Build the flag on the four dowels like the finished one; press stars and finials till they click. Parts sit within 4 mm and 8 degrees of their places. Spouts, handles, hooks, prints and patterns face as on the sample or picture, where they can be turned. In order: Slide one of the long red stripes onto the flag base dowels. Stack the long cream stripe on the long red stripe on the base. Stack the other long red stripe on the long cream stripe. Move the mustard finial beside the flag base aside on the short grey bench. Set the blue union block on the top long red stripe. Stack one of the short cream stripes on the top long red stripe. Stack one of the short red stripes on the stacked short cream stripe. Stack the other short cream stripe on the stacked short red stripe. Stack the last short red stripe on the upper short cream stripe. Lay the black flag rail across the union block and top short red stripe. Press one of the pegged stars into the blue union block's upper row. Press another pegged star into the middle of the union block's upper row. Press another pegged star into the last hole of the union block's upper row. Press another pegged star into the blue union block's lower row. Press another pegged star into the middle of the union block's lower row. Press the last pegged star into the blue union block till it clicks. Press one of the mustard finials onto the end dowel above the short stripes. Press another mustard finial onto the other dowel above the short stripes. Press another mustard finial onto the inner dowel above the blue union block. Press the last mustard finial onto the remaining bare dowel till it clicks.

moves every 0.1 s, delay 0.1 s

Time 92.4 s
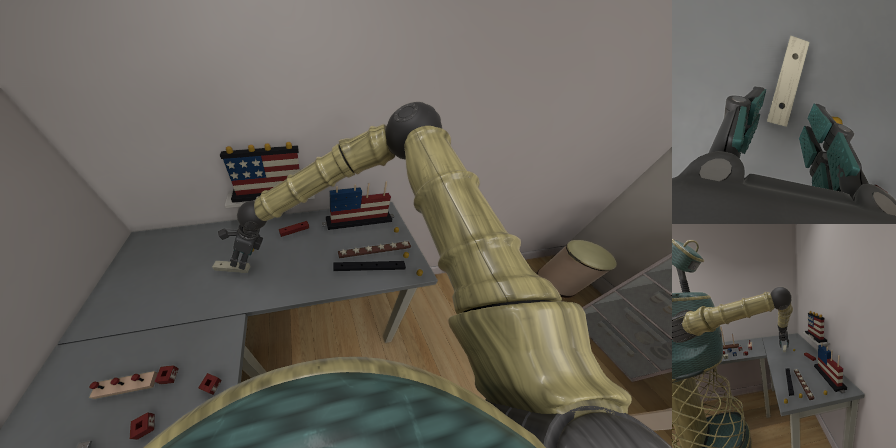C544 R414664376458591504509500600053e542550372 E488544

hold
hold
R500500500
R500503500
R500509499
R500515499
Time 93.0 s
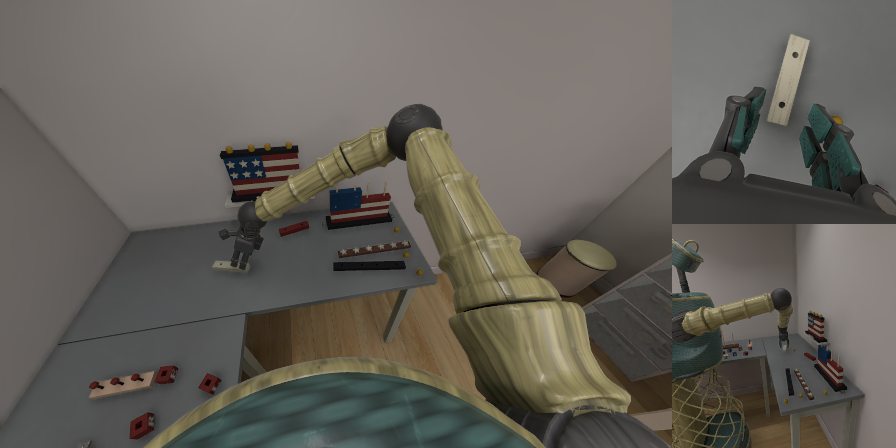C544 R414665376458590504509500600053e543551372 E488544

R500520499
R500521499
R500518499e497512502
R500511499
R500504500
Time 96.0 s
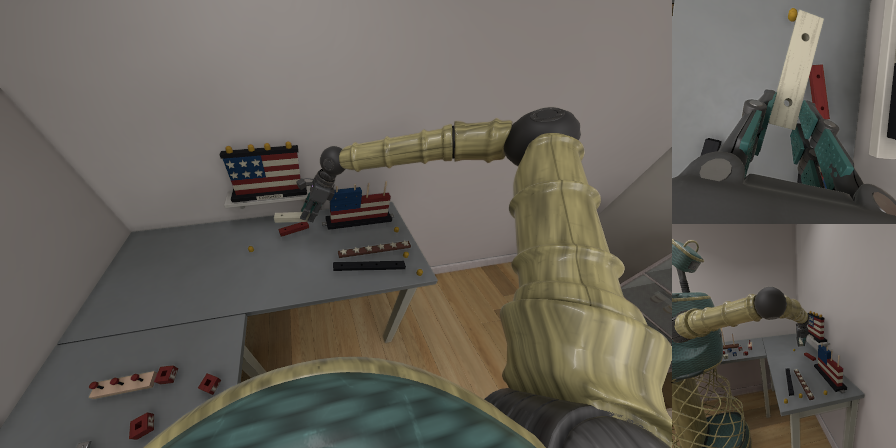C544 R474638407458591499497500600030e604549362 E488544

R544479524500498500500e529503486
R544479524500498500500e527503486
R545479524500497499500e523501487
R545480524500497499500e521503488
R544481525500498500500
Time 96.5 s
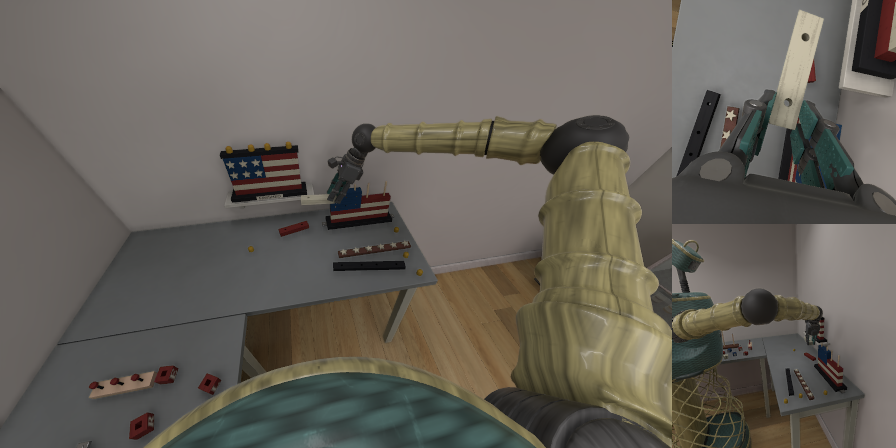C544 R501626422458591497492500600030e620551354 E488544

R545484525500498500500
R546487525500497500500
R547489525e513505492
R547492525500498499500e511508494
R547495525500497499500
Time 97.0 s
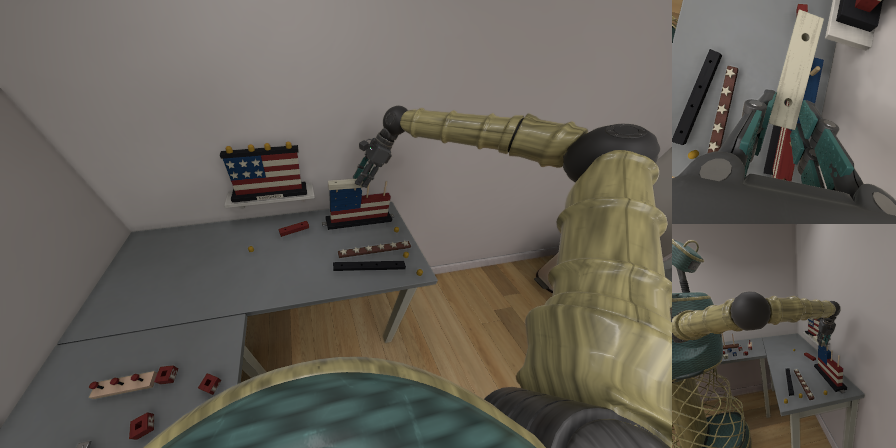C544 R527618436458590495488500599030e629552348 E488544

R547497526
R545500525500498500500
R539503521e502509501
R530505516500498500500
R516504509
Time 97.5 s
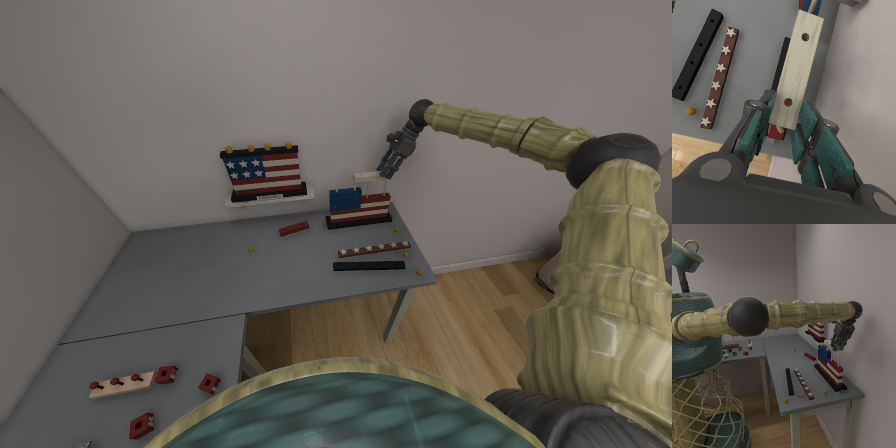C544 R551618449458590492483501599030e632556347 E488544

R504502503
R499500500501500499500
R499499499
hold
hold
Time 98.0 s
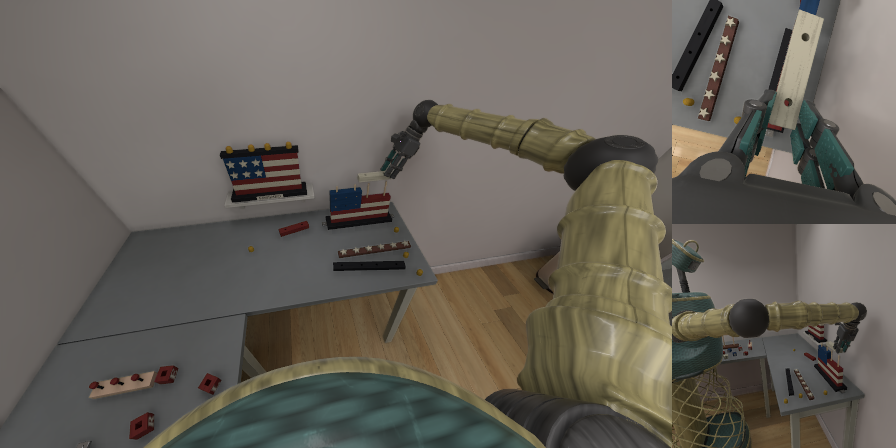C544 R554619450459591493482500598030e632557347 E488544

hold
hold
R498499499
R497499499
R498499499
hold
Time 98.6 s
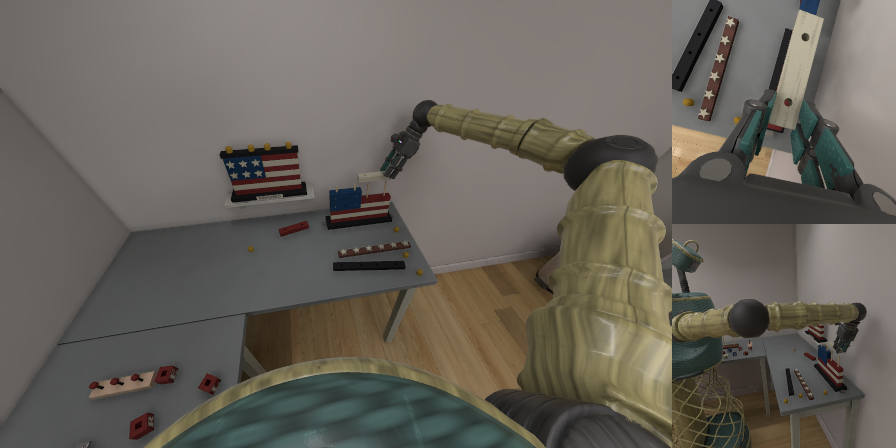C544 R553619450459591493482500598030e632557347 E488544

hold
R504502500
R508506501
R510507501
R509506501501501500500
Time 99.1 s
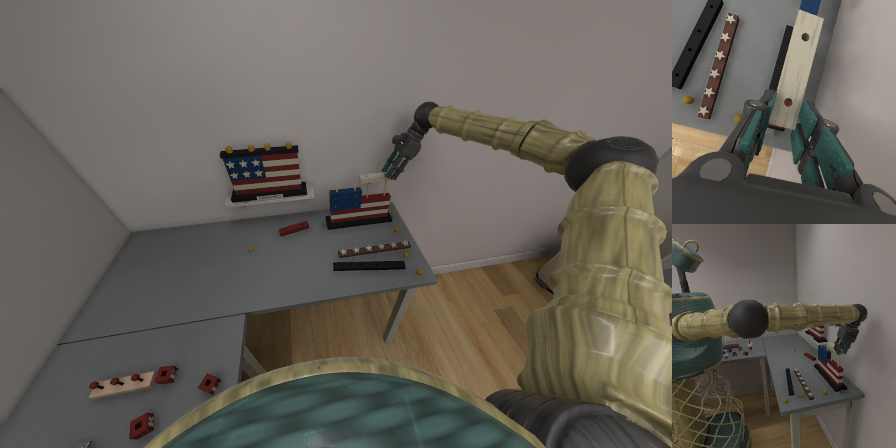C544 R556621451459591492482500598030e632557347 E488544

R506505501
R502505500
R499505500
R499505500
R499506499
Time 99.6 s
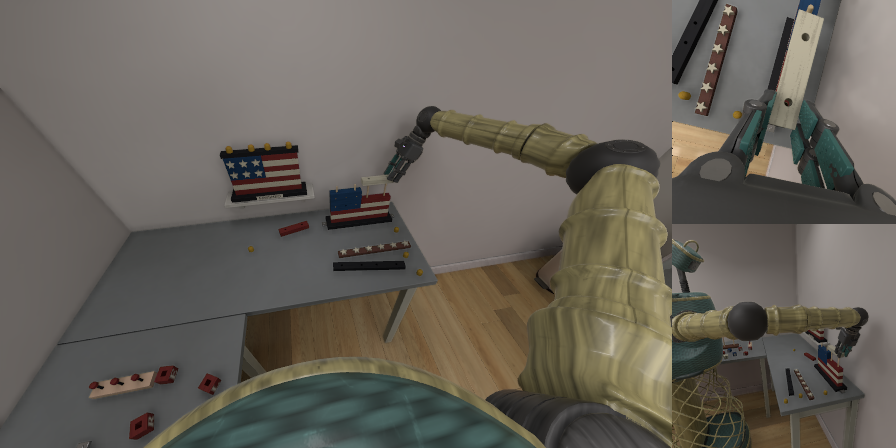C544 R558624451459591494483499599030e633559346 E488544

R499507499
hold
hold
hold
R499504500
R500511500
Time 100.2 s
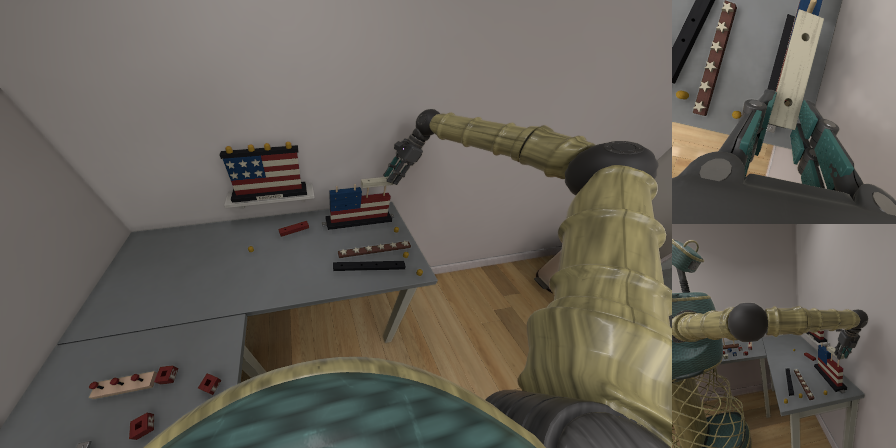C544 R558626451459591494483499599030e633559346 E488544

R500521500e500511502
R499528500e500514502
R499526500
R500521499
R500513500
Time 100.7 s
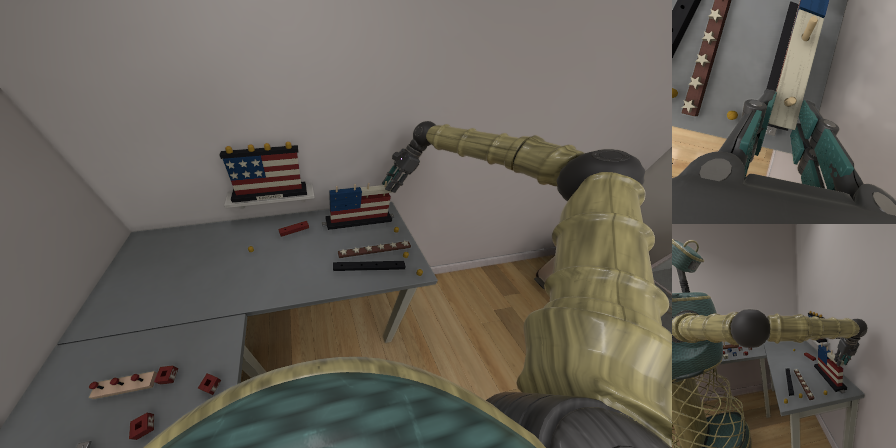C544 R558638451458591493483500599030e633564347 E488544

R499508499
R499503500
hold
hold
R499501500500500500523
hold
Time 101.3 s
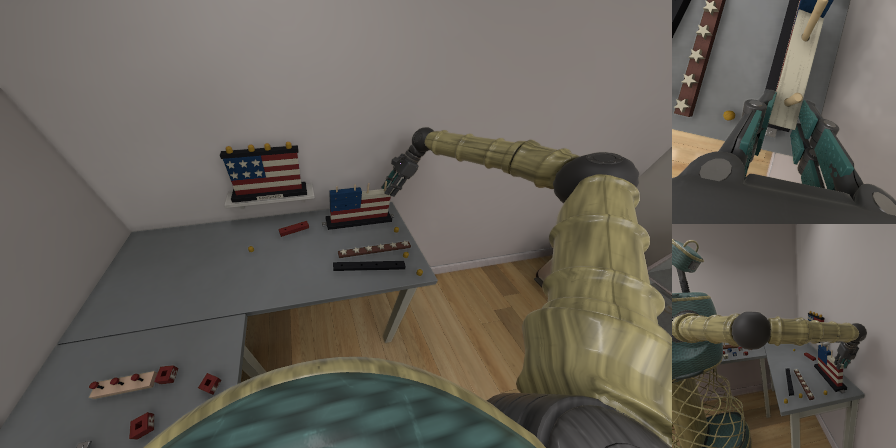C544 R558642451458591493483499599030e633566348 E488544

hold
R499499499
R503496499
R509492501
R517486503
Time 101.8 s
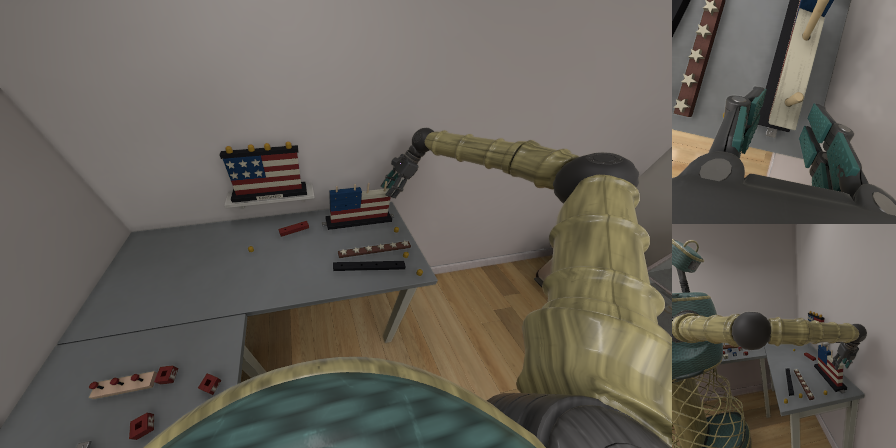C544 R559642451458591493483499599053e633566347 E488544

R525479503500501500500
R521477500500503500500e511494490
R507480494500507500500e512495490
R491483488500512499500
R480482483500516499500
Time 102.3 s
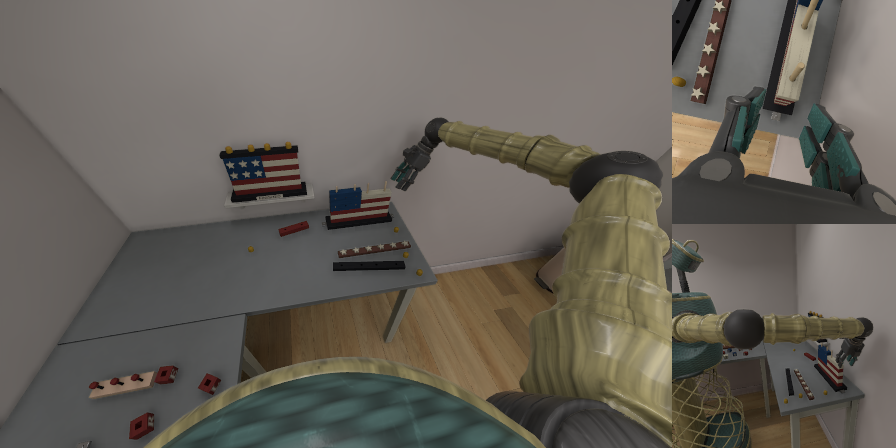C544 R567632451458590496488499599053e637563343 E488544

R475480480500518500500
R474481479500519500500
R474481480500519500500
R474482480500519500500e509489488
R474483480500519501500
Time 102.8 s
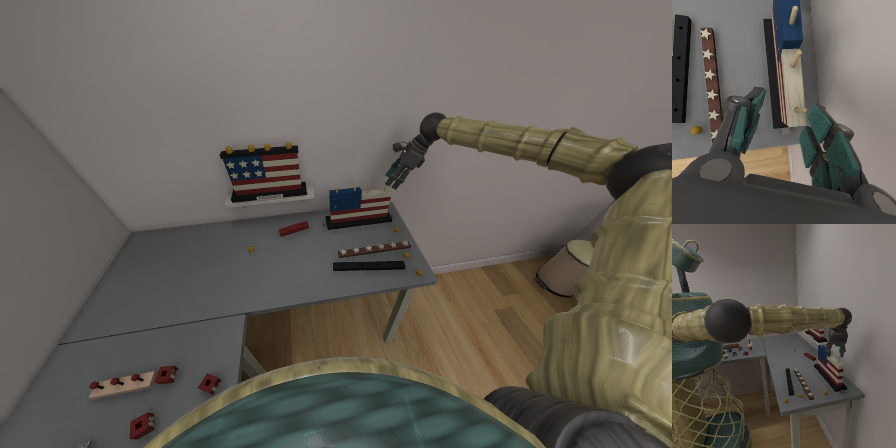C544 R557624443459591509518499598053e644555335 E488544

R473487481500519501500
R472490484499519500500
R471495486499519500500
R469500487500519500500e489485506
R468504488500519500500e486487509
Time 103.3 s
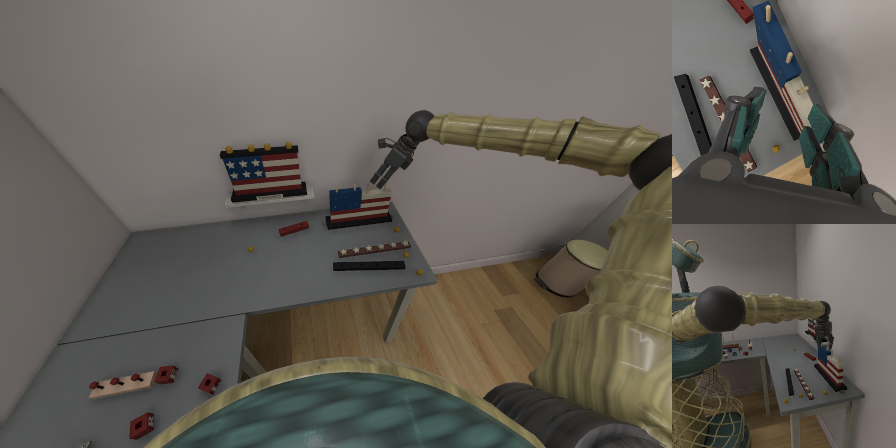C544 R542616433464591523552499585053e645547333 E488544

R467507490500519500500e481486513
R467511491500519500500e477485516
R466512491500519500500e473485518
R466513491500520500500e470486519
R466512492500520500500e467487520
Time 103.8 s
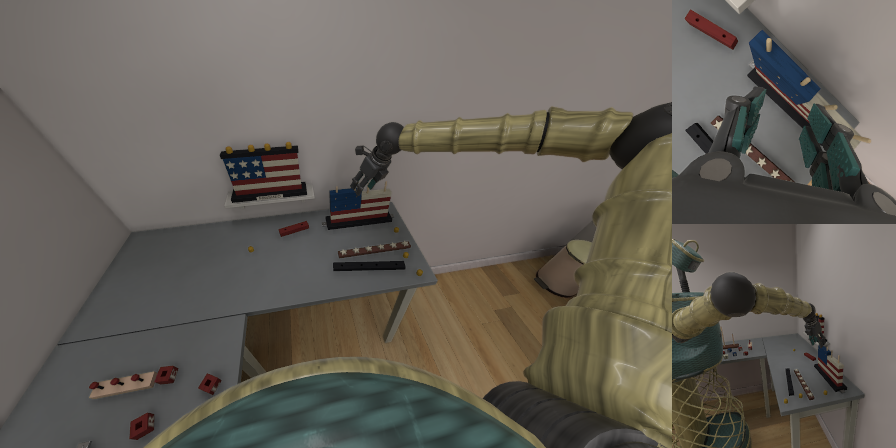C544 R523621427476591535581499559053e634539340 E488544

R465512491500519500500e464488521
R467512492500519500500e463490521
R467513491500520500500e460491521
R467513491500519500500e458493520
R466513491500519500500e456496520
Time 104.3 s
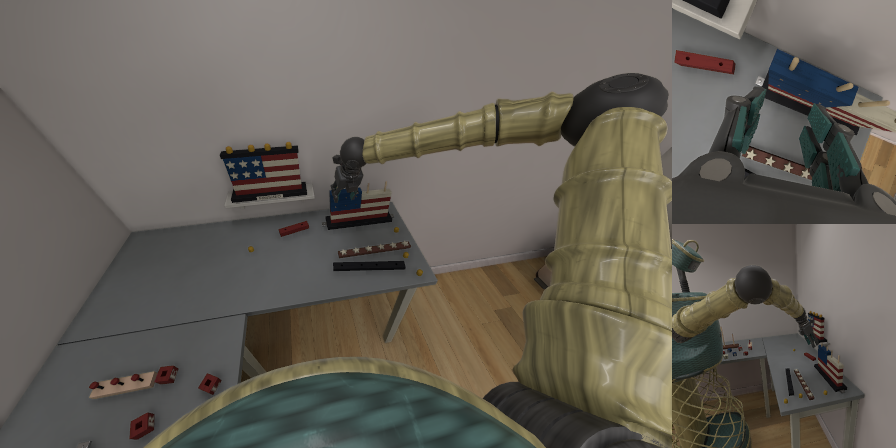C544 R505628422490591541597499526053e614533352 E488544

R466512492501519500500e455497519
R466512491501519500500e454498518
R467513491500519500500e454500516
R467513492500519500500e453503515
R466513493500519500500e452506514
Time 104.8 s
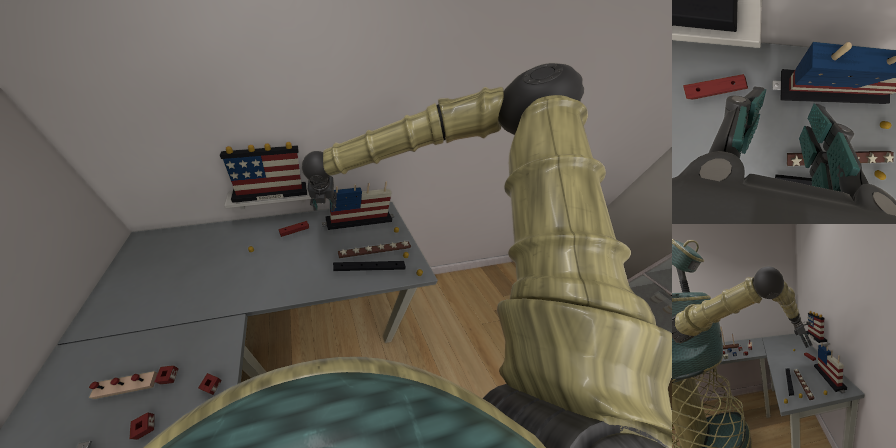C544 R487636417505591542599499490053e589532362 E488544

R466514494500519501500
R467514496500519500500
R469516498500519500500e453512509
R468517501501519500500e454518509
R469518503501519500500
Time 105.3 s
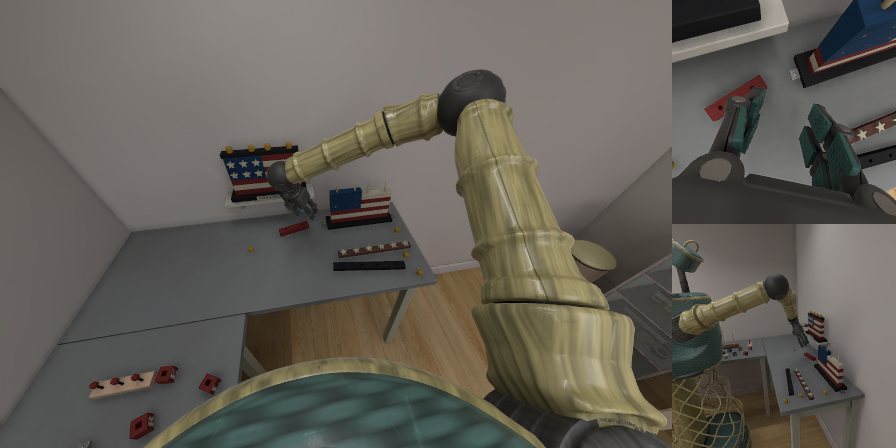C544 R469643415519591537589499455053e563536368 E488544

R469518505500519500500
R468518505500518500500
R468518506501518500500e458524502
R469519506501519500500e460528501
R471520506500519501500
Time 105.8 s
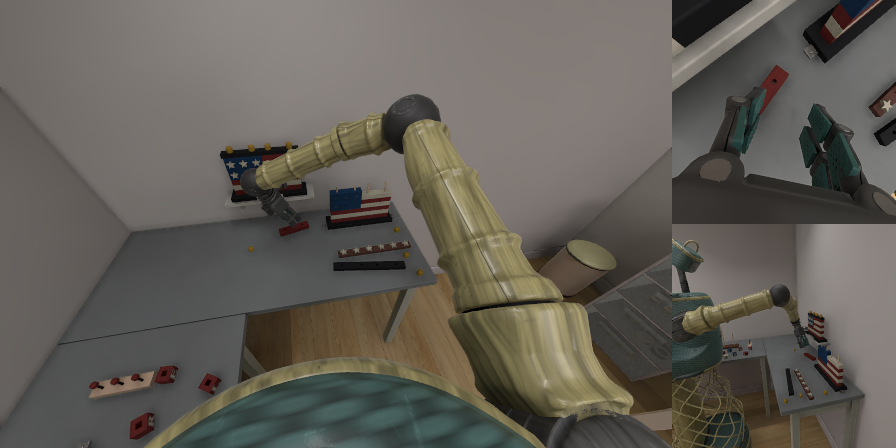C544 R452653418532590528568499427053e538547371 E488544

R473520505500518501500
R479517504501514500500
R487514502501510500500
R495508501501506500500
R499503500
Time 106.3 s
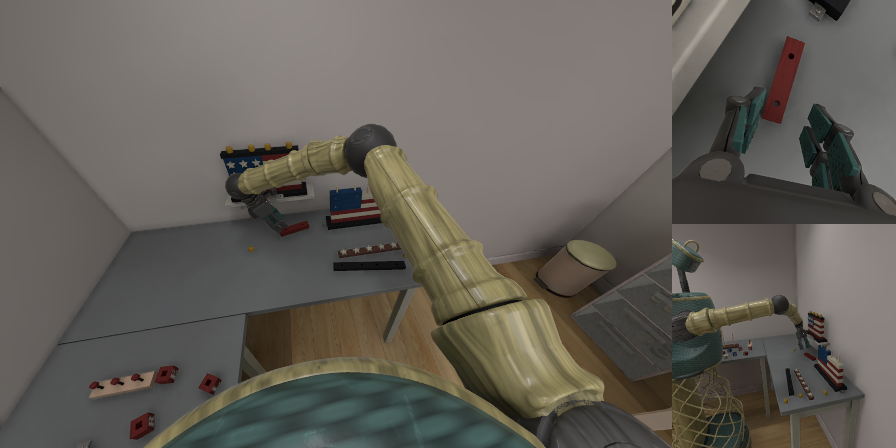C544 R440664420538591518543499410053e520561370 E488544

hold
hold
hold
hold
hold
R501500501
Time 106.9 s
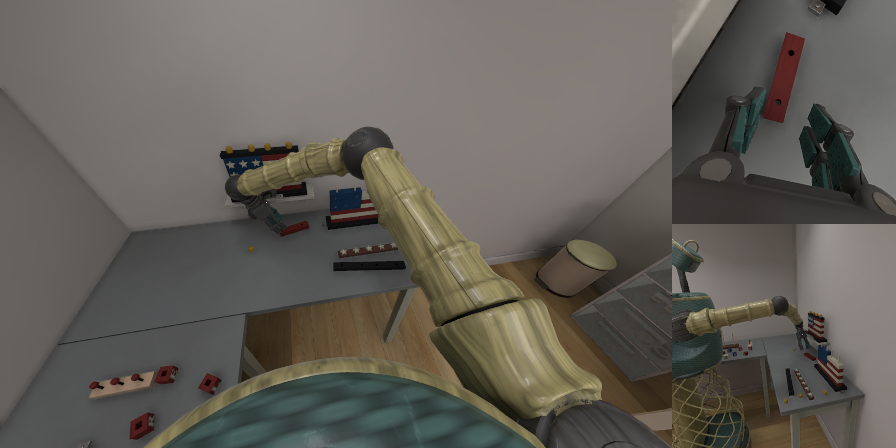C544 R439664420539590517541500409053e519561370 E488544

Re504503501
hold
hold
hold
R498506500
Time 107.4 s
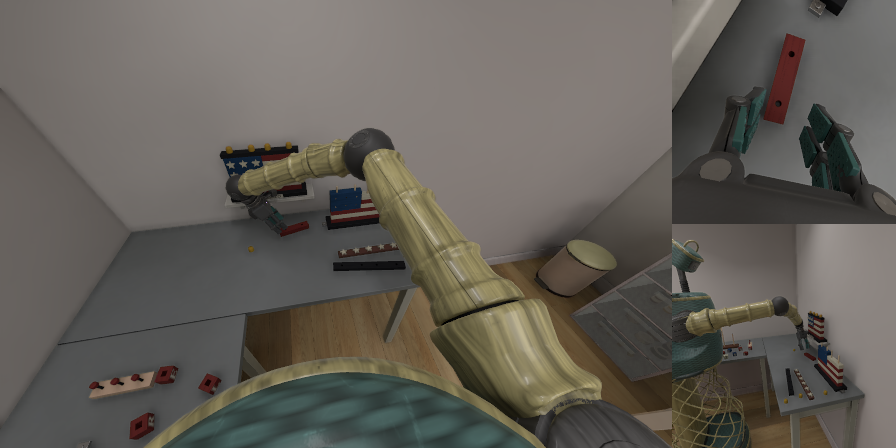C544 R439664420539591518541500409053e520562370 E488544

R497512501
R495519501500499500500
R494521502
R495519501e493515499
R497515501e497515500
